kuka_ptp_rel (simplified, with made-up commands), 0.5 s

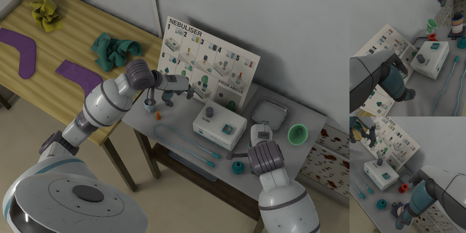R joints 72 35 -50 122 47 -85 31, 637 -13 1002, 0 0 -100, 82 58 0, 119, tips 21 -14 152, 30 130 154, 6 130 155. L joints 30 39 5 123 48 -86 0, 611 352 932, 2 -1 -100, -94 34 -2, 35, tips 21 -19 153, 21 -96 154, 9 -54 92. Torso joints 480. Base. Camera 170 -289 2220, 26 41 -88, 74 -66 -9

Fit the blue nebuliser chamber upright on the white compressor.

R: PTP_REL {A1 0.08, A2 -0.03, A3 0.02, A4 0.02, A5 0.02, A6 -0.07, A7 0.02}
L: PTP_REL {A1 -12.91, A2 3.03, A3 15.74, A4 -0.49, A5 8.90, A6 2.29, A7 -9.50}
L: GRIP(35.5)
